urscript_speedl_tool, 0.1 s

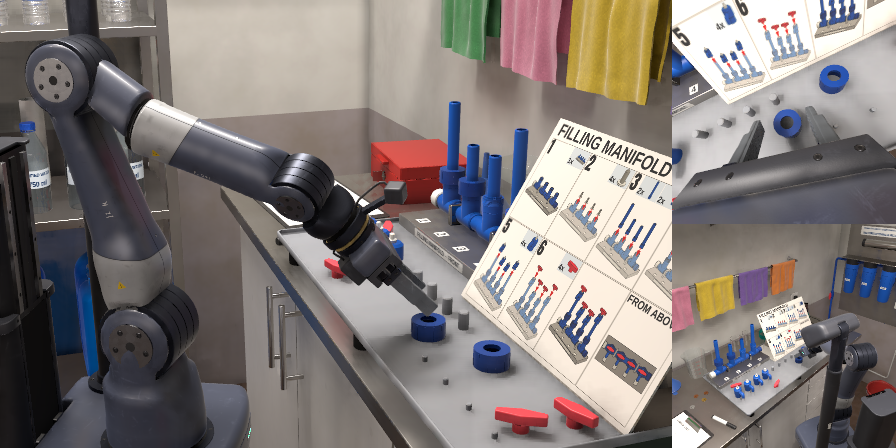R 111 475 1133, 70 70 9, 13 0 -99, 62. Base. Camera 580, 0 31 95, 100 1 0

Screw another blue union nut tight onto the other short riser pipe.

speedl(in_tool([-0.063, -0.008, 0.112, 0.00, -0.04, 0.00]), a=5)
rq_move(111)
set_base([0.000, 0.000, 0.00])
